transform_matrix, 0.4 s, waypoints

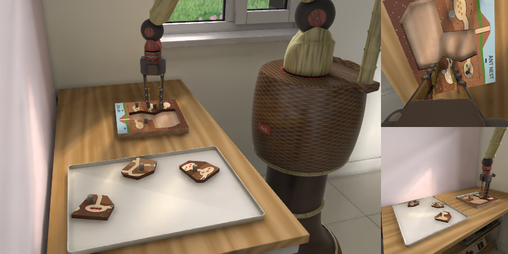R 460 -351 50, 1 0 -100, 87 -49 1, 31. Base. Camera 1025 872 594, -46 -77 -44, -86 51 1
matrix: 0.493 0.870 0.007 0.460 0.870 -0.493 0.002 -0.351 0.005 0.006 -1.000 0.050; gripper: 0.031
base: 0.000 0.000 0.000

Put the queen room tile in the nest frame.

matrix: 0.484 0.875 0.007 0.470 0.875 -0.484 -0.003 -0.333 0.001 0.008 -1.000 0.080
